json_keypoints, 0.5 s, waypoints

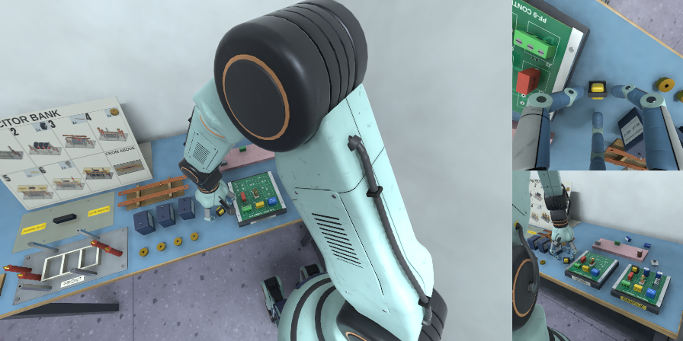R 342 238 835, 0 0 -100, 2 100 0, 47, tips 0 -32 146, 28 16 146, -27 16 146. Base. Camera 41 191 1489, 52 -15 -84, -28 -96 0
{"arm": {"points": [342.7, 237.9, 955.3, 341.6, 204.3, 835.2, 343.2, 271.8, 835.3], "thumb": [0.0, -31.7, 146.3], "index": [27.8, 15.8, 146.5], "middle": [-27.2, 15.9, 146.2]}, "base": [0.0, 0.0, 0.000]}

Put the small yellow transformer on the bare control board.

{"arm": {"points": [342.8, 238.3, 955.0, 342.0, 210.3, 834.9, 343.3, 266.8, 835.0], "thumb": [0.0, -24.3, 146.3], "index": [21.2, 12.2, 146.6], "middle": [-21.0, 12.3, 146.3]}}
